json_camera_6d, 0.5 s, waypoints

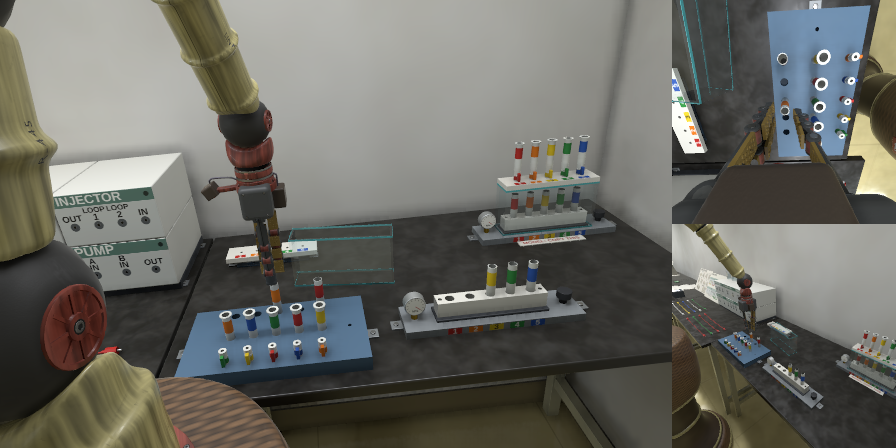R -122 84 848, 9 89 44, 6 43 -90, 30. Base. Camera 1352, -9 -90 -43
{"arm": {"position": [-0.122, 0.084, 0.848], "rotation": [0.994, -0.104, 0.015, 0.059, 0.434, -0.899], "gripper": 0.030}, "base": [0.000, 0.000, 0.000]}

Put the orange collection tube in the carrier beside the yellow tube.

{"arm": {"position": [-0.118, 0.116, 0.861], "rotation": [0.994, -0.104, 0.015, 0.059, 0.434, -0.899], "gripper": 0.030}, "base": [0.000, 0.000, 0.000]}
